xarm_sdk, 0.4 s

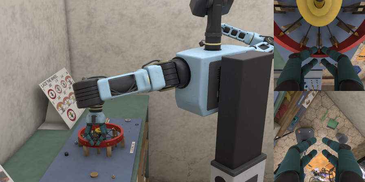R 332 -340 333, 0 0 -100, 1 -100 0, 13, tips 19 -14 131, 19 15 131, -19 15 131, -19 -14 131. L 358 377 91, -19 15 -97, -66 -75 1, 8, tips 19 12 131, 19 -12 131, -19 -12 131, -19 12 131. Base. Camera -688 904 683, 77 -56 -30, -59 -81 -2
right.set_servo_cartesian([332.1, -340.0, 333.2, -179.9, 0.1, 0.3])
right.set_gripper_position(97)
right.move_thumb(19.0, -14.4, 130.7)
right.move_index(18.6, 14.5, 131.0)
right.move_middle(-18.6, 14.7, 130.6)
right.move_ring(-18.6, -14.0, 130.6)
left.set_servo_cartesian([358.4, 376.6, 91.3, 179.4, 13.8, -41.5])
left.set_gripper_position(62)
left.move_thumb(18.6, 12.2, 131.2)
left.move_index(18.6, -12.1, 130.7)
left.move_middle(-18.6, -12.1, 130.7)
left.move_ring(-18.6, 11.9, 130.7)
base.move(0.0, 0.0, 0.0)

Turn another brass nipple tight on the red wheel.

right.set_servo_cartesian([332.2, -340.0, 333.2, -180.0, 0.1, 0.3])
right.move_thumb(19.1, -13.7, 130.8)
right.move_index(18.6, 14.1, 131.0)
right.move_middle(-18.6, 13.8, 130.5)
left.set_servo_cartesian([356.9, 377.6, 90.2, 179.5, 13.9, -41.5])
left.set_gripper_position(39)
left.move_thumb(18.6, 9.5, 130.2)
left.move_index(18.6, -8.9, 130.3)
left.move_middle(-18.6, -8.9, 130.3)
left.move_ring(-18.6, 8.7, 130.3)
base.move(0.0, -0.1, 0.0)
